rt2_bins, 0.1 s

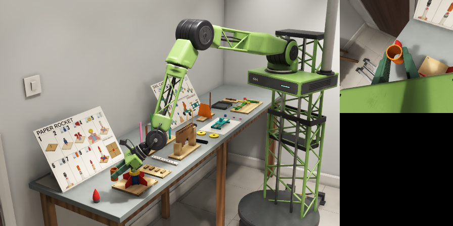R 1128 47 114, 73 -33 -60, -41 -91 0, 29. Base. Camera 1743 1394 874, -53 -78 -32, -82 57 -3

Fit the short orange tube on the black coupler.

0 116 123 145 128 128 128 191 128 128 128
